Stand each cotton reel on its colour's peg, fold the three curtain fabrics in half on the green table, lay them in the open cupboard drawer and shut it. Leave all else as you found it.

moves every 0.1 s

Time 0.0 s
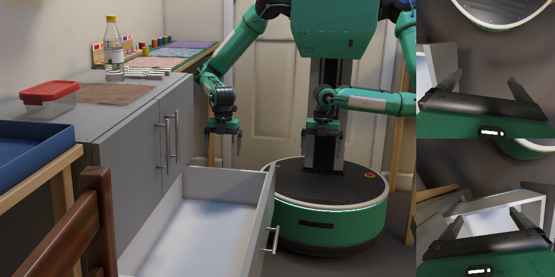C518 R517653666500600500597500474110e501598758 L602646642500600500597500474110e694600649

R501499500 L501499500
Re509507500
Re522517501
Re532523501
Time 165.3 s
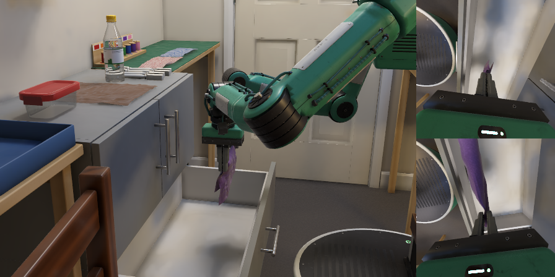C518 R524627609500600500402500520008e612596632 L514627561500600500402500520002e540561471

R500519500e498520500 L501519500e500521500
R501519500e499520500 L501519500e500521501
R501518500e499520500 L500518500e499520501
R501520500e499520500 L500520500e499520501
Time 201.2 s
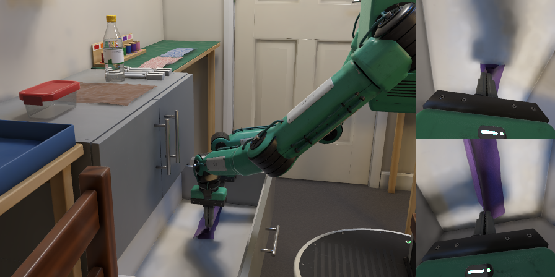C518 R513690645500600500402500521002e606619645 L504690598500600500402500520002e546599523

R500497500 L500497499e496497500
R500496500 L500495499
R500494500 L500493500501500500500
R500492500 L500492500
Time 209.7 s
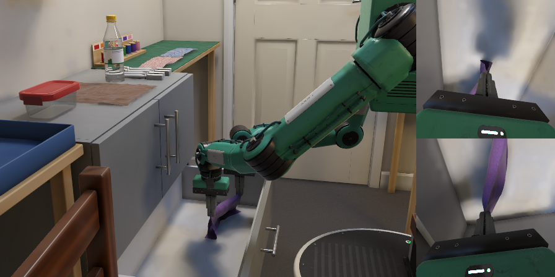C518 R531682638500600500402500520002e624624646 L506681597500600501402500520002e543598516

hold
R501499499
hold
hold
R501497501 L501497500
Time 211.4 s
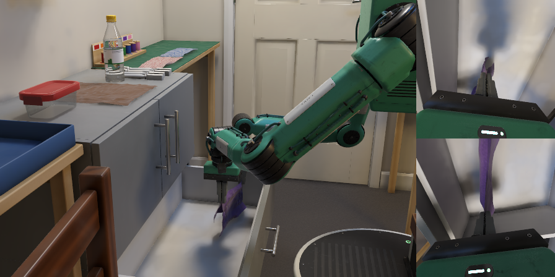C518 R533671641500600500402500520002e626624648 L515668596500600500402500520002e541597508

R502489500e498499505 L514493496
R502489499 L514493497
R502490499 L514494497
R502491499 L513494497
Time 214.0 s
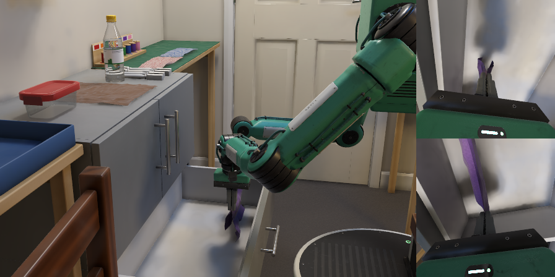C518 R531675641500600500402500521002e625624648 L522674594500600500402500520002e544601505

R489507503 L490507502
R490507503 L490507502
R490507502 L490507502
R490507502 L490507502
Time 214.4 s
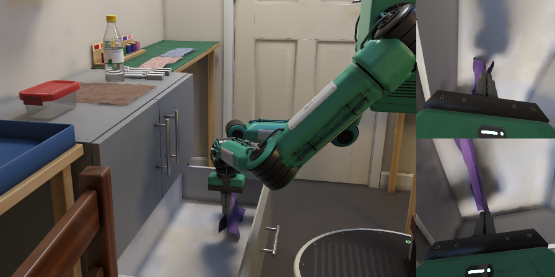C518 R526679642500600500402500521002e620623648 L517677595500600500402500520002e544600508

R490507503 L489507502
R490507502 L489507502
R490507502500500500500 L490507502
R490507502 L490507502
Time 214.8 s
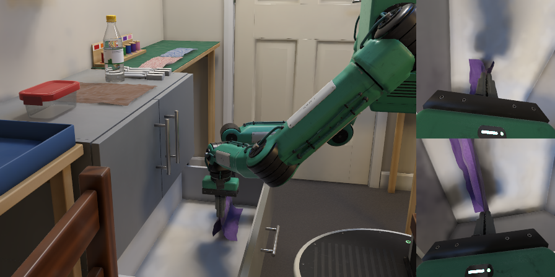C518 R522682643500600500402500521002e616622647 L512681596500600500402500520002e544600511

R490507502 L489507502
R490506502 L490507502
R490507503 L490507502
R491507503 L490508502
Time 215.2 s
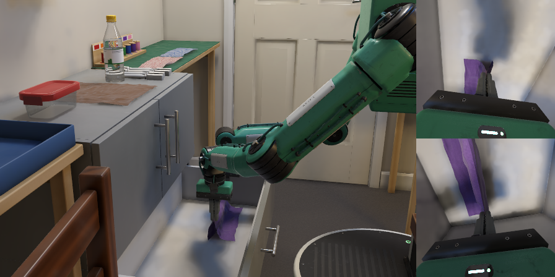C518 R517686644501600500402501521002e611621646 L508685597500600500402500520002e544599516

R491507502 L491508502
R491508502 L491508502
R491508502e487495502 L491508502
R491508502 L491509502
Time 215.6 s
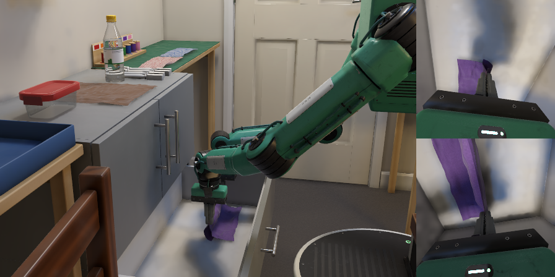C518 R513690645500600500402500521002e606619646 L503689598500600500402500520002e545599521

R492509502 L491509502
R491509501 L491508502
R491508502 L491508501
R491508502 L491508502
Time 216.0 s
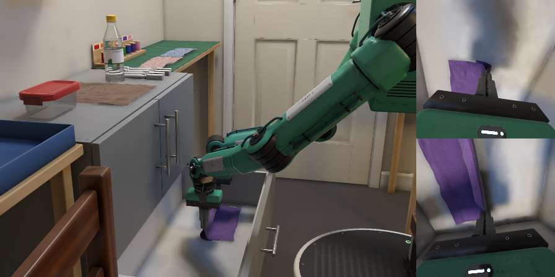C518 R509694646500600500402500521002e601618645 L499693599500600500402500520002e546597527

R491508502 L490509502
R491508502 L491508502
R492507502 L493507501
R494506501 L494506501
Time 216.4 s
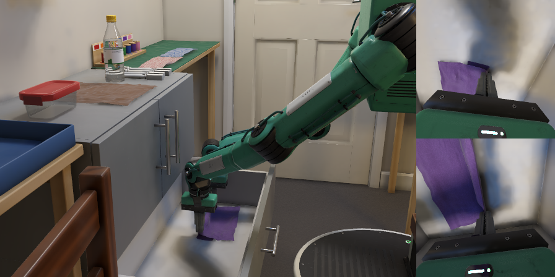C518 R505698647500600500402501521002e595615644 L495697600500600500402500520002e547595536

R496503501 L496504500
R498502501 L497502500
R499501500
hold
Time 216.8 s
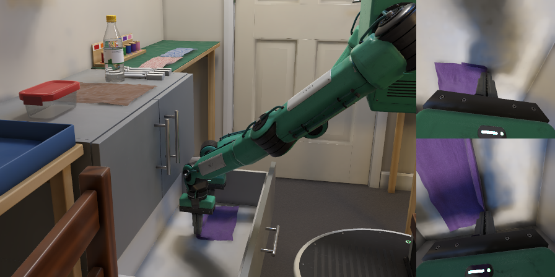C518 R504699647500600500402500521002e593614644 L494698600500600500402499520002e549593543

hold
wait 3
L502497498
hold
hold
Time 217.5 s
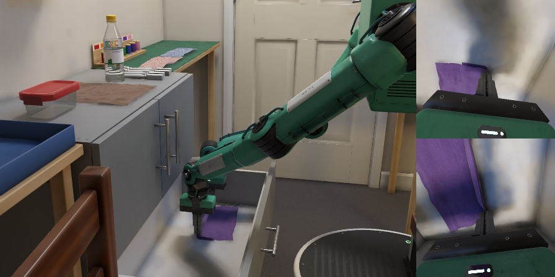C518 R504699647500600500402500521002e593614644 L494698600499600500402499520002e548594541

hold
R499500500500500500510 L499498500500500500510
R498499501500500500517 L498498500500500500517
R496498501 L496497500
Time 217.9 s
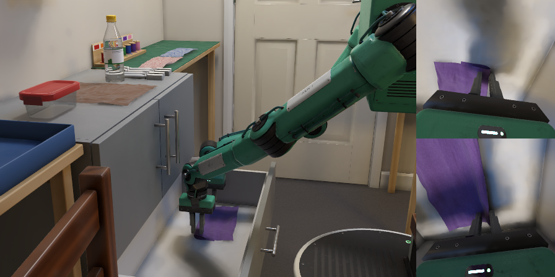C518 R504699647500600500402500520019e592614644 L494698600500600500402500520019e548593543

R496496501500500500509 L496496500500500500509
R497493500 L498493500
R499491500500500501504 L501492499500500500505
R501490499 L503491498
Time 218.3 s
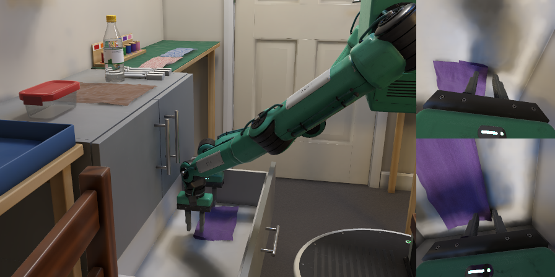C518 R502697647500600500402500520032e591613644 L492696600500600500402500520033e547592543

R503491499501500500504 L505490499500500500506
R503491499 L505491498
R503491499500500500509 L506492498500500500508
R504493499 L507494499
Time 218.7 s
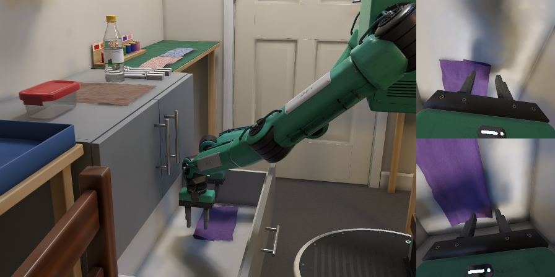C518 R503693647500600500402500521045e594615645 L494693600500600500402500520047e546594535

R505495499500500500505 L507496499500500500503e497500494
R505497499 L506498500e498499498
R504498499 L503498499
L502499500
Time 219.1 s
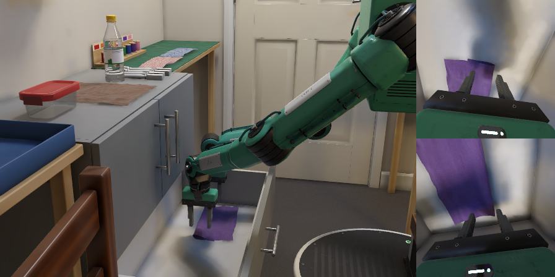C518 R505692647500600500402500521050e596616645 L496692600500600500402500520050e545595532

hold
hold
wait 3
R501500499 L501500499
R501501499500500500503 L501502499500500500503
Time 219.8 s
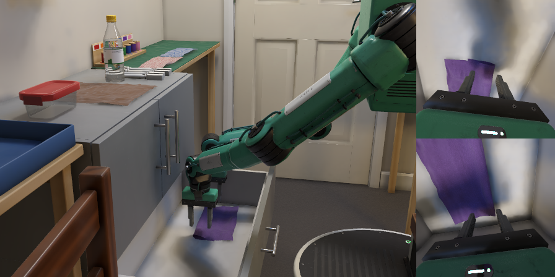C518 R505692647500600500402500521050e596616645 L496692600500600500402500520050e545595532

R501503499 L501504499
R501504499 L502505499
R501506499 L502507499
R501506499 L502508499
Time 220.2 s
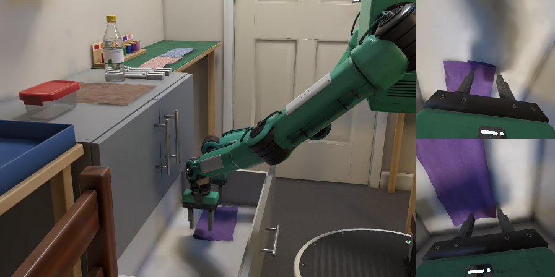C518 R505695646500600500402500521053e596616644 L497695600500600500402500520053e546595535

R501506499 L502508499
R502505499500500500503 L502507499500500500503
R501503499 L502505500
R501502499 L502502500
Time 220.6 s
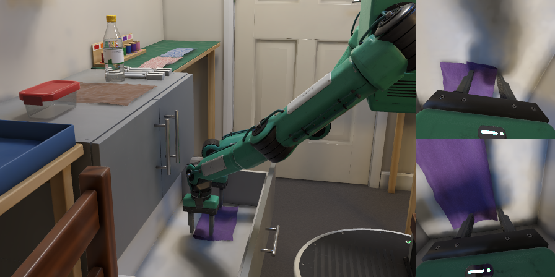C518 R506697646500600500402500521056e595615644 L497699600500600500402500521056e548595539

hold
L501499499
R500499500
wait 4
L500499499
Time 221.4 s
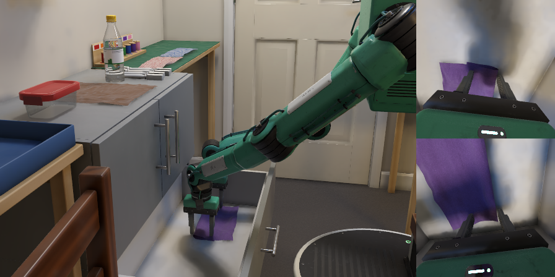C518 R506698646500600500402500521056e595615644 L497699600500600500402500520056e549595539

R501500500 L500500499
hold
R501500500
R500500499 L501499500
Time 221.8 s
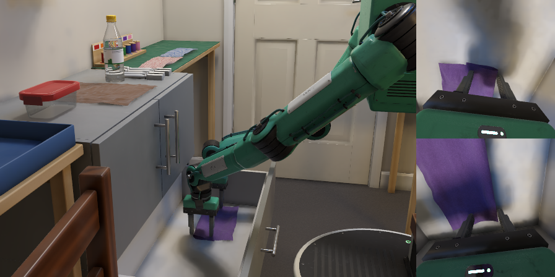C518 R506698646500600500402500521056e595615644 L497700600500600500402500520056e549595540

R500500499 L501500500
hold
R501500500 L501500498
hold
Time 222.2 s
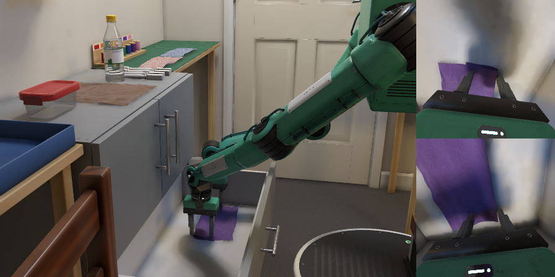C518 R506699646500600500402500521056e595615643 L497700600500600500402500521056e549594541

R500500500
R500500500 L501499500
hold
L501499499
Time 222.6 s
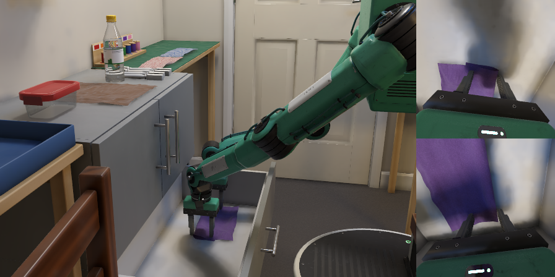C518 R506699646500600500402500521056e595615643 L497701600500600500402500521056e550594542

R501499499
hold
hold
hold
R500500500 L501499499
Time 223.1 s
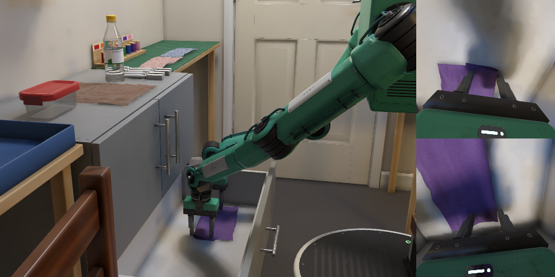C518 R506699646500600500402500521056e595615643 L497701600500600500402500521056e550594542

hold
L501499500
R501500499
L501499499
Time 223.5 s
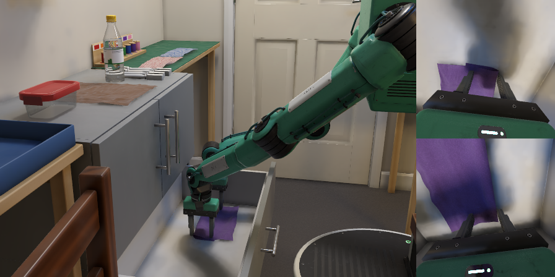C518 R506700646500600500402500521056e594615643 L497701600500600500402500520056e550594543

R501500500
R500500500
hold
hold
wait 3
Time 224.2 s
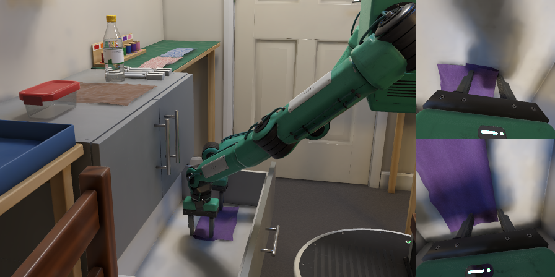C518 R506700646500600500402500521056e594615643 L497701600500600500402500520056e550594543

R500500500
hold
R501500499
R501500499
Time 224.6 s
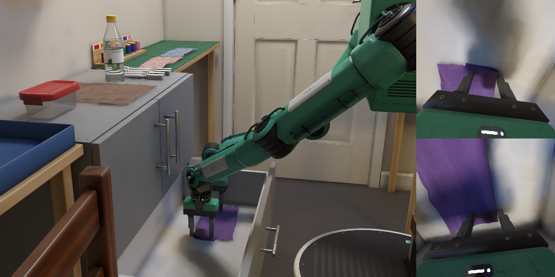C518 R506701646500600500402500521056e594615643 L497701600500600500402500520056e550594543

hold
R500500500
hold
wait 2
R501498500
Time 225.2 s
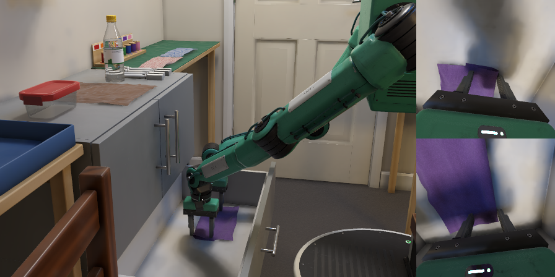C518 R506701646500600500402500521056e594615643 L497701600500600500402500520056e550594543

R501497500500500500492 L501498499500500500494
hold
R500498499500500500490
hold
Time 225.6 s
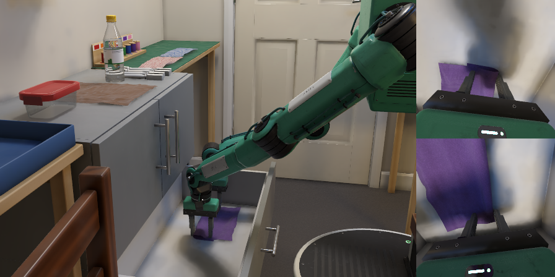C518 R506701646500600500402500521040e594615643 L497701600500600500402501520050e550594543

R500499500500500501510
R500499500
hold
hold
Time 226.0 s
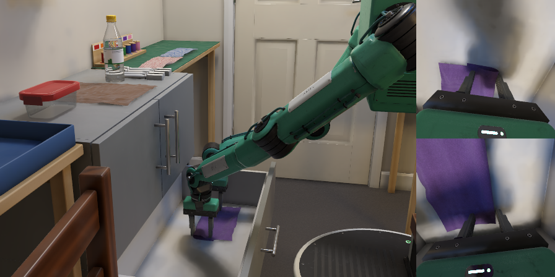C518 R506701646500600500402500521050e594615643 L497701600500600500402500520050e550594543

R501499499500500500493 L501498499501500500492
hold
hold
R500498500
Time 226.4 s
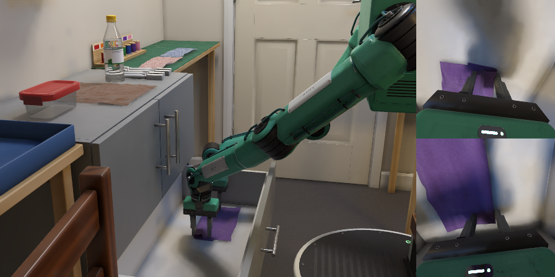C518 R506701646500600499402500521043e594615643 L497701600500600500402500521042e550594542

R500498500501500500493 L501498499500500500495
hold
hold
hold
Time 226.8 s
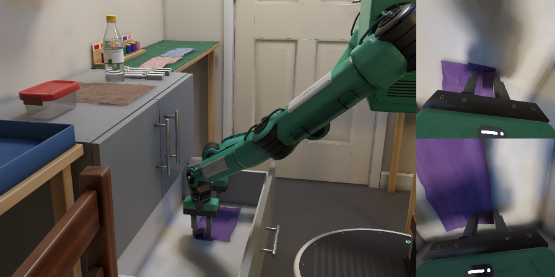C518 R506701646500600500402500521036e594615643 L497701600501600500402500521037e549594542

R500499500500500500493 L501499499500500501492
hold
hold
R501499499
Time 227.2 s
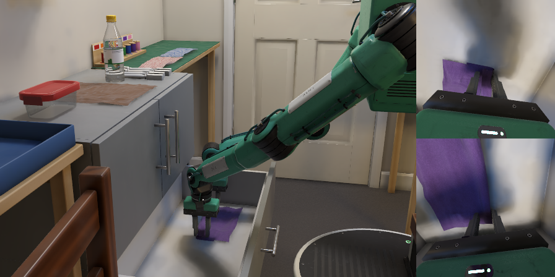C518 R506701646500600500402500521029e594615643 L497701600500600500402500521029e550595541

R501499499500500500495 L501498499500500500495
hold
hold
hold
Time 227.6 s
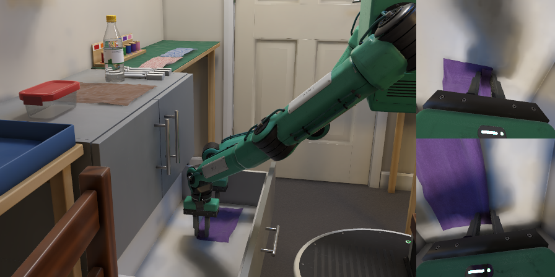C518 R506701646500600500402500521024e594615643 L497701600500600500402500521024e549595541

R500499500500500500493 L501498499500500500493
hold
hold
hold
R501499500500500500494 L501499499500500500495
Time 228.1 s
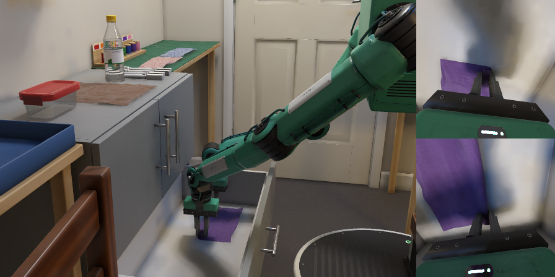C518 R506701646500600500402500521017e594615643 L497701600500600500402500521017e549595541

hold
L501498500
hold
R501498499500500500494 L501498499500500500494
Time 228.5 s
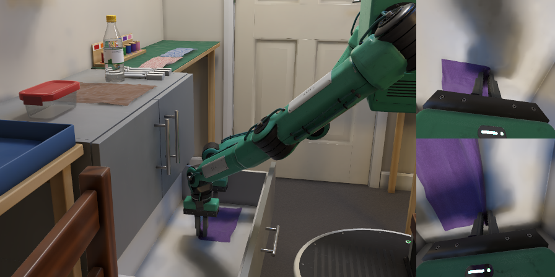C518 R506701646500600500402500521011e594615643 L497701600500600500402500521012e550595542

R501498499500500500494 L501499499500500500494
L500499499500499500495
R500500500
hold
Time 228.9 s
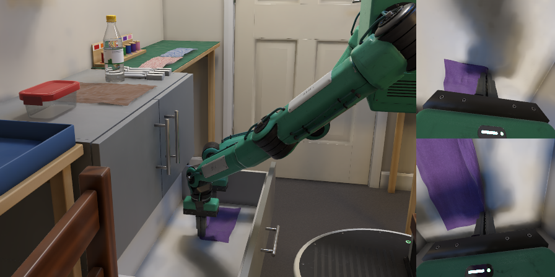C518 R506701646500600500402500521002e594615643 L497701600500600500402500520002e550594542

hold
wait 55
R501496499 L502495499
R502491499 L502490498
R503486500 L502486497501501500500
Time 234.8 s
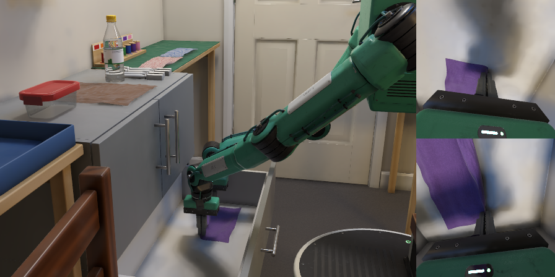C518 R506699646500600500402500521002e595616643 L498699600500600500402500520002e548595538

R505482500 L503482497
R507478499 L505478497
R509476498 L507475497
R510476498 L509475496
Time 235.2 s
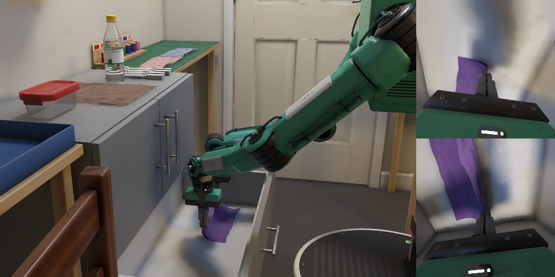C518 R509690646500600500402500520002e601618645 L500690599500600501402500520002e545597526

R512477497 L511476496
R513477497501499500500 L513477496
R515478497 L514477496
R515478497500500500500 L515478495
